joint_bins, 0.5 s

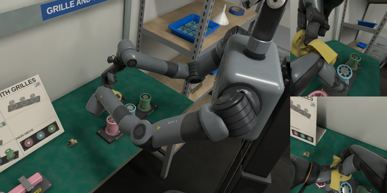R joints 22 21 -22 103 26 -93 70, 573 -127 198, -21 47 -86, 81 -41 -43, 0, tips 21 53 118, 25 65 125, 6 46 122, -14 43 56. L joints 48 9 -52 55 99 -58 -19, 498 -149 108, -62 -36 -70, -51 86 0, 80, tips 17 2 123, 28 -95 125, 6 -95 125, -13 -40 66. Torso joints 792. Camera 221 815 1042, 14 -75 -65, -96 -27 10

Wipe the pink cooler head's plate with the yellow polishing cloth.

128 128 128 128 128 128 128 0 128 128 128 128 128 128 128 128 128 128 128 128 91 178 145 188 134 153 166 213 128 128 128 128 128 128 128 128 128 128 128 128 128
